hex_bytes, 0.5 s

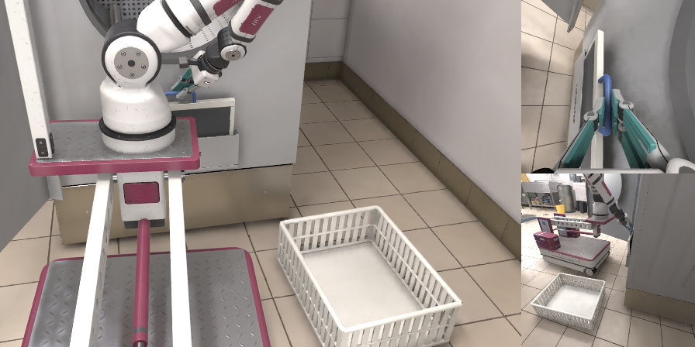R -197 624 1420, -59 72 36, -21 -57 79, 10. Camera 1182, 2 53 85, 100 -5 0

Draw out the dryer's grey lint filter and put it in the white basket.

98DA3452E800800800FEF
